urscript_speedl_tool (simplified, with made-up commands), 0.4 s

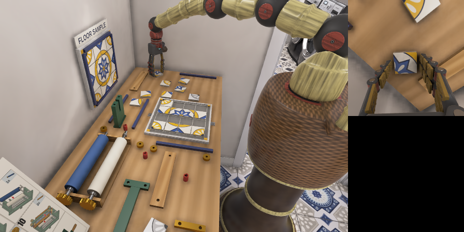R -86 620 1242, 1 100 -1, -75 0 -66, 66. Base. Camera 646, 2 62 79, 100 -3 0

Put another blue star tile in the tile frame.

speedl(in_tool([0.000, 0.000, 0.000, 0.00, 0.00, 0.00]), a=5)
rq_move(168)
set_base([0.000, 0.000, 0.000])
